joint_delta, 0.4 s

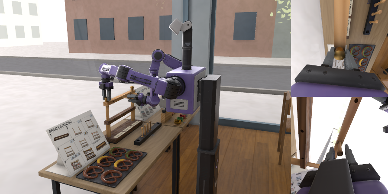R joints 127 -15 15 125 -15 111 -160, 539 -133 292, 100 0 1, 0 50 87, 34. L joints 107 10 69 56 82 103 -88, 618 65 330, 0 0 -100, -99 14 0, 33. Torso joints 826. Base. Camera -391 1601 792, 40 -88 -24, -91 -41 -1

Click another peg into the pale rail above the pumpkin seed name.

R515467534573526571504500 L500499500498501501499467 B500500500
